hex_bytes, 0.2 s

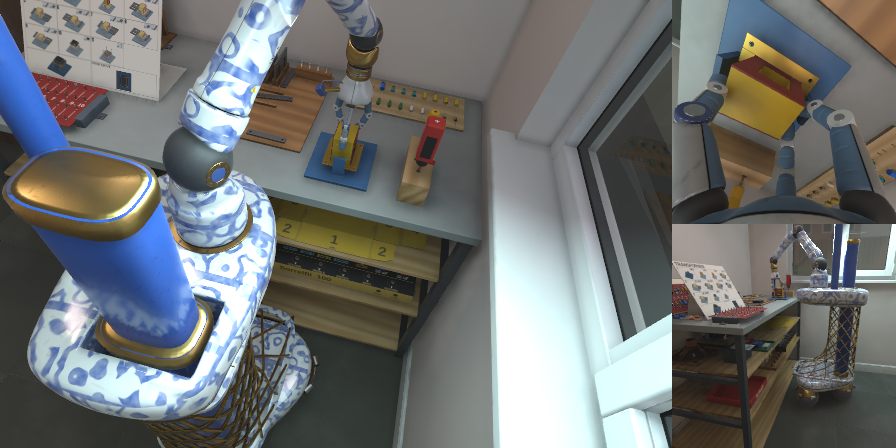R 104 674 865, -3 100 -8, 23 8 97, 61, tips 0 -74 149, 15 15 148, -15 15 147. Base. Camera 1628, 8 78 62, 99 -10 0

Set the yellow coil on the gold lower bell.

802804832800800800AD2800800800800800800800800800800800800
